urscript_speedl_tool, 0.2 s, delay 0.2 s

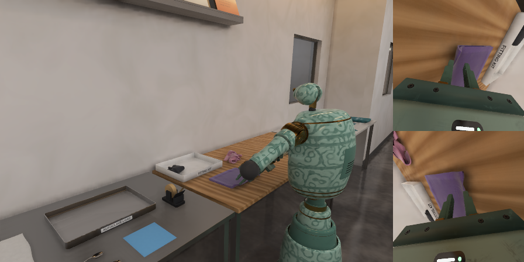R 418 648 1600, -45 78 45, 54 63 -56, 24. L 266 650 1450, -43 78 45, -55 -62 56, 24. Base. Camera 706, 0 22 98, 100 1 0

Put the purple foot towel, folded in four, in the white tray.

speedl(in_tool([0.000, 0.000, 0.000, 0.00, 0.00, 0.00]), a=5) # right
rq_move(200) # right
speedl(in_tool([0.000, 0.000, 0.000, 0.00, 0.00, 0.00]), a=5) # left
rq_move(200) # left
set_base([0.000, 0.000, 0.00])
